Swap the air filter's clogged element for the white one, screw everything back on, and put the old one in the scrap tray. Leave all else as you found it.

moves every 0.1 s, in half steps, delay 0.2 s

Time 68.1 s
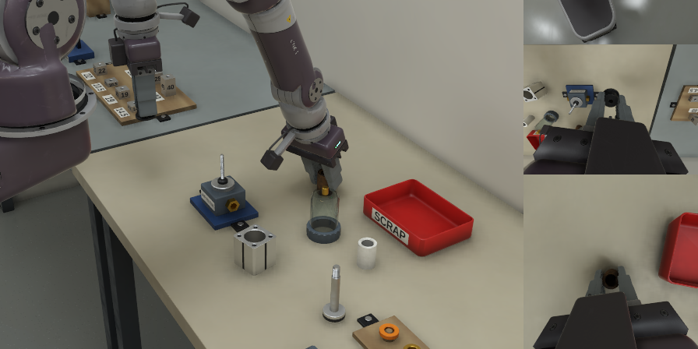C530 R530676546525592530578500437027e490566498 L454643547500600500470500595023e425523531

hold
hold
hold
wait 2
R498492498
R496484497
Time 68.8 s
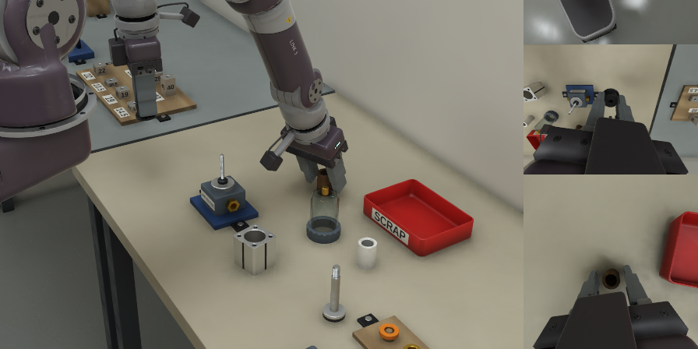C530 R530677546525592530578500437046e490566498 L454643547500600500470500595023e425523531

R495468495
R494448491
R497434477500504500500
R502430453500508500500
R510432433500512500504e502430460 Le504502503
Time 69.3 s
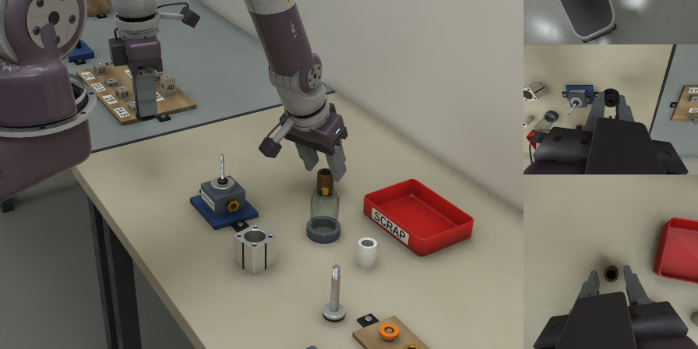C530 R530668545525592531577500437046e490559498 L454643547500600500470500595023e425523531

R515438419500514500500e497442444 Le505500503
R521446410500516500500e495452438 Le505500503
R522452406500518500500e493460435 Le505500503
R523468403500520500505e493474435 Le505500503
R524488397498522500500
